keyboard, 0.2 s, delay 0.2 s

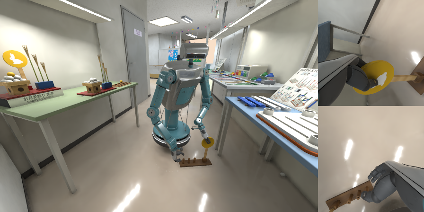R 188 805 790, 75 56 36, -50 83 -25, 40, tips 15 19 124, 21 74 126, 4 74 125. L 479 761 939, 49 87 -2, -4 4 100, 3, tips 16 -36 124, 22 -55 125, 5 -55 125. Base. Camera 1036, -1 37 93, 100 1 0

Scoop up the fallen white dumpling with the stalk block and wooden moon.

R> x1 L> x3
